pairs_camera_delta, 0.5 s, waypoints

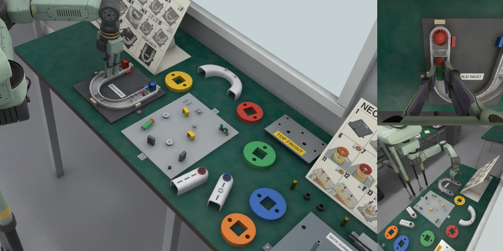R -284 -205 1606, -13 69 71, 68 58 -45, 16. Base. Camera 1093, 10 -68 -73

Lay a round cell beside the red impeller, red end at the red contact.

position x=+0 y=+0 z=+0 rotation rx=+0.0 ry=+0.0 rz=+0.0 grip=+10 | base forward=+0 left=+0 turn_left=+0.0
